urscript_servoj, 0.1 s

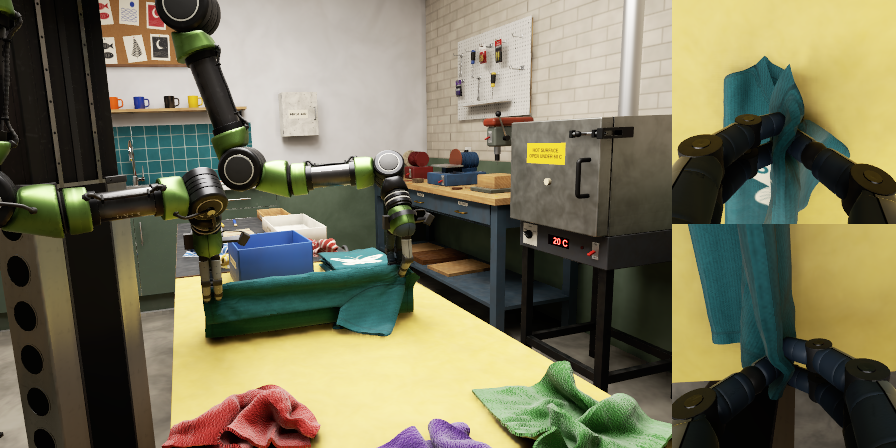R joints -51 -17 109 43 -82 101, 199 61 917, -4 6 -100, 62 -78 -7, 0, tips 0 -8 144, 12 5 146, -12 6 146. L joints 20 9 84 34 -82 107, 531 331 917, -4 6 -100, 62 -78 -7, 0, tips 0 7 144, 12 -6 147, -12 -7 146. Torso joints 785. Base. Camera 829 -771 1227, -38 91 -17, 93 38 -4
servoj([-0.8983, -0.2902, 1.9058, 0.7499, -1.4386, 1.7667]) # right
rq_move(255) # right
set_thumb([0.000, -0.008, 0.144]) # right
set_index([0.012, 0.005, 0.146]) # right
set_middle([-0.012, 0.006, 0.146]) # right
servoj([0.3496, 0.1600, 1.4706, 0.5952, -1.4289, 1.8625]) # left
rq_move(255) # left
set_thumb([0.000, 0.007, 0.144]) # left
set_index([0.012, -0.006, 0.147]) # left
set_middle([-0.012, -0.007, 0.146]) # left
set_torso([0.785])
set_base([0.000, 0.000, 0.0000])

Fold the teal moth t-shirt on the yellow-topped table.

servoj([-0.9463, -0.2811, 1.9493, 0.7621, -1.4425, 1.8388]) # right
set_thumb([0.000, 0.016, 0.130]) # right
set_index([0.012, -0.014, 0.136]) # right
set_middle([-0.012, -0.013, 0.136]) # right
servoj([0.3811, 0.1515, 1.5405, 0.5796, -1.5122, 1.8705]) # left
rq_move(254) # left
set_thumb([0.000, -0.017, 0.130]) # left
set_index([0.012, 0.014, 0.136]) # left
set_middle([-0.012, 0.012, 0.136]) # left
set_base([0.000, 0.000, -0.0001])
